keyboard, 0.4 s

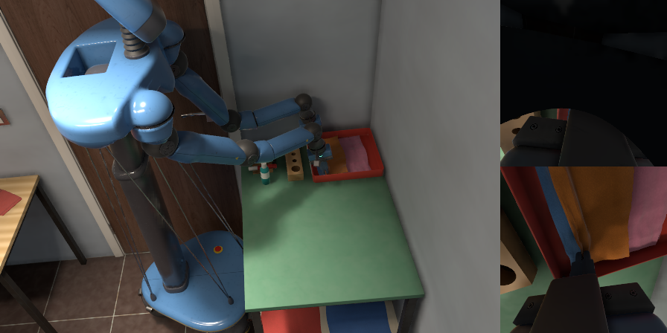R 167 1401 1394, 22 97 1, 97 -22 3, 3. L 147 1400 1590, 22 97 1, 97 -22 3, 2. Base. Camera 2217, -8 69 72, 99 11 0

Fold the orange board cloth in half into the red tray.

R> r1 z21 L> r1 z13
